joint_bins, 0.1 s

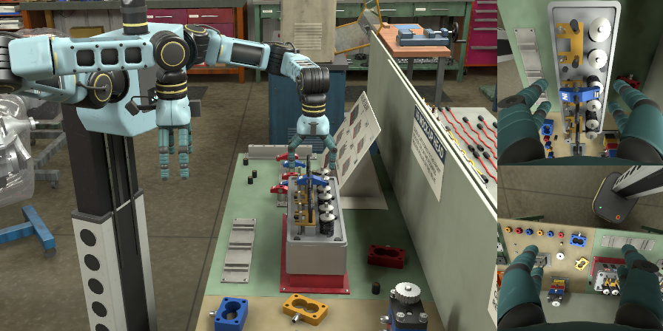R joints 1 111 16 133 -63 88 109, 330 -291 399, 0 0 -100, -44 90 0, 112, tips 19 -66 131, 19 66 131, -19 66 131, -19 -66 131. L joints 73 39 -77 100 -102 93 78, 474 140 246, 0 -1 -100, 94 33 -1, 90, tips 19 53 131, 19 -53 131, -19 -53 131, -19 52 131. Torso joints 846. Base. Camera 896 -1171 831, -39 83 -40, 91 41 -2

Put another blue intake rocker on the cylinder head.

128 128 128 128 128 128 128 255 128 128 128 128 128 128 128 128 128 128 128 128 128 128 128 128 128 128 128 204 128 128 128 128 128 128 128 128 128 128 128 128 128 128 128 128
